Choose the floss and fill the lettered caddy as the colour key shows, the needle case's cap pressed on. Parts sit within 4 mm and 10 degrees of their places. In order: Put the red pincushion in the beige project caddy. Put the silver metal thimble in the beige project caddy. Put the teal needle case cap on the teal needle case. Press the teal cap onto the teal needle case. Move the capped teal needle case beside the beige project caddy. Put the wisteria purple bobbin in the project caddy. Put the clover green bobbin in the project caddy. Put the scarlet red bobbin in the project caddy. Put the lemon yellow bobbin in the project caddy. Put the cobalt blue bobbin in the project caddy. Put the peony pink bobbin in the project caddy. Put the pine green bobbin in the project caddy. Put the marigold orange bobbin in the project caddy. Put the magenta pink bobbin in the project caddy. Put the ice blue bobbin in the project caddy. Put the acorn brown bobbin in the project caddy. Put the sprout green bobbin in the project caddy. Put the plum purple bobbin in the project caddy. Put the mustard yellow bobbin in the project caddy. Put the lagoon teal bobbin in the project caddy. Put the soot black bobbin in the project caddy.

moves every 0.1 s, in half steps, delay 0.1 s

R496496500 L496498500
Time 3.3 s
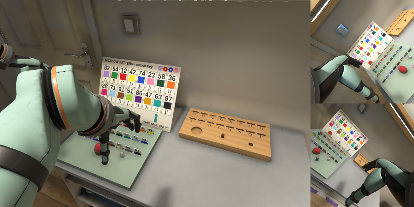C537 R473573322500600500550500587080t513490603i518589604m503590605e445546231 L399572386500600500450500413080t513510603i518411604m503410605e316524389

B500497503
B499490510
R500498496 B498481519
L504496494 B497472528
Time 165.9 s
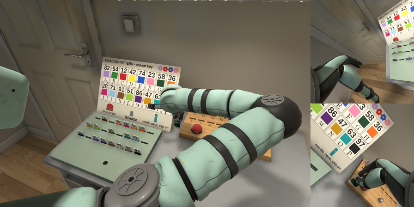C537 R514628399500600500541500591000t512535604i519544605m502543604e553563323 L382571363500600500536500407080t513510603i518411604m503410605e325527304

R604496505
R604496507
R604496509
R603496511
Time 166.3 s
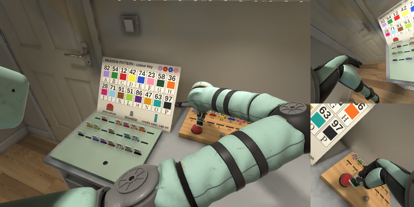C537 R538628400500600500542500591000t513535604i519544606m503543604e555560313 L382571363500600500536500407080t513510603i518411604m503410605e325527304

R603496513
R601496515t502517493
R601496515
R601496519
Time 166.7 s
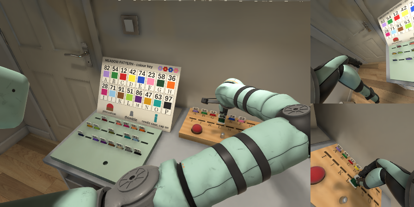C537 R564628404500600500542501591000t513535604i519544606m503543605e556561312 L382571363500600500536500407080t513510603i518411604m503410605e325527304

R599496521
R593498521
R583500520
R567502519e484526549
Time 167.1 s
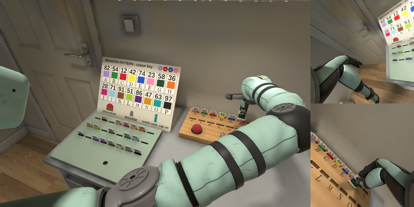C537 R583628408500600500542500591000t513535604i519544606m503543605e555564318 L382571363500600500536500407080t513510603i518411604m503410605e325527304

R551506514
R531508508
R516512503t501517492i499489495
hold
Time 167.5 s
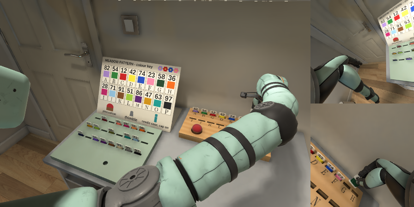C537 R596630411500600500541500591000t513535604i519544606m503543605e553569326 L382571363500600500536500407080t513510603i518411604m503410605e325527304

R498500500
R498496498
hold
hold
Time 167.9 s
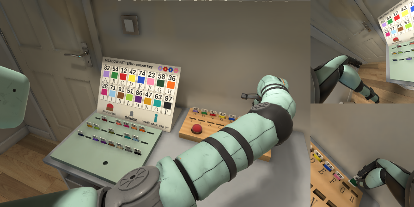C537 R597631412500600500542500591000t512534604i521542605m503543605e552571328 L382571363500600500536500407080t513510603i518411604m503410605e325527304

hold
hold
R496496498
R494494498
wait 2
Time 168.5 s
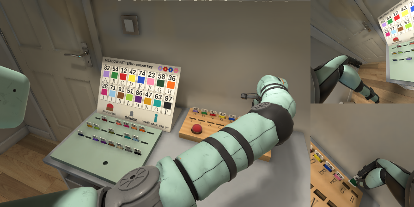C537 R596631412500600500542500591000t512534604i521542605m503543605e552570328 L382571363499600500536500407080t513510603i518411604m503410605e325527304

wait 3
Ri496490495m501491495
hold
hold
R498506496506504496500m500492496
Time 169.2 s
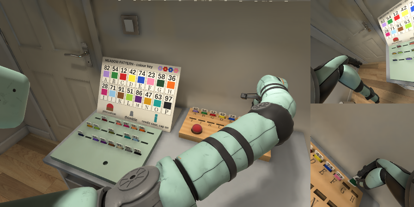C537 R596631412500600500542500591000t512534604i522541604m505543605e552570327 L382571363499600500536500407080t513510603i518411604m503410605e325527304

R496516494511506493500
R494522494513506491500
R496522494513506493500
R496522496
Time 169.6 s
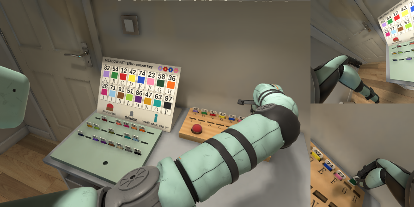C537 R596636411506600507545491589000t512534604i522541604m506544605e554569325 L382571363499600500536500407080t513510603i518411604m503410605e325527304

R496518498502500498500
R498514498
R498510498
R498508496
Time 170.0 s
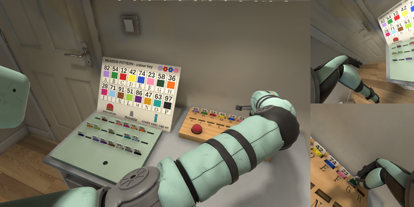C537 R596640411507599509546489588000t512534604i522541604m506544605e554570325 L382571363499600500536500407080t513510603i518411604m503410605e325527304

R496510496
R496508498
R496506498t503518493i495490496
R498506500
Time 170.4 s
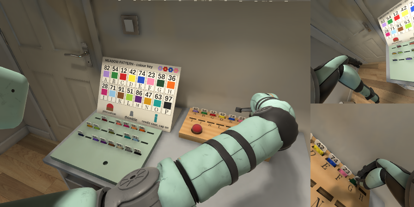C537 R596642411507599509546488588000t512534604i522541604m506544605e554571325 L382571363500600500536500407080t513510603i518411604m503410605e325527304

hold
hold
hold
R496498498t504519492
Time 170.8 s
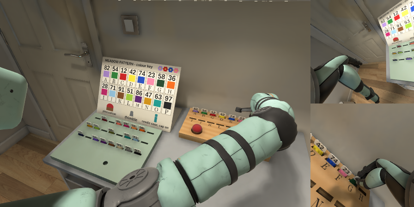C537 R596642411507599510546488588000t512534604i522540605m506544605e554572326 L382571363500600500536500407080t513510603i518411604m503410605e325527305

R496488498
R498472500
R498458498
R496460496
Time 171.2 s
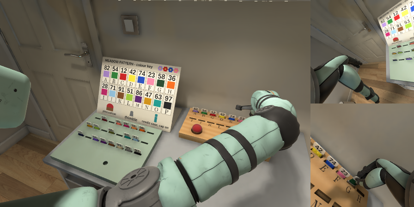C537 R596639411507599509546489588000t513534604i522541605m506544605e554571325 L382571364499600500536500407080t513510603i518411604m503410605e325527304

R496470496
R498484498
hold
hold
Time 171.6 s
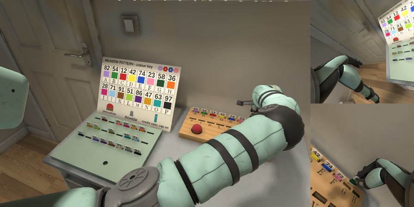C537 R596634411507599509546489588000t513534604i522541605m506544605e554568323 L382571363499600500536500407080t513510603i518411604m503410605e325527304

hold
hold
hold
hold
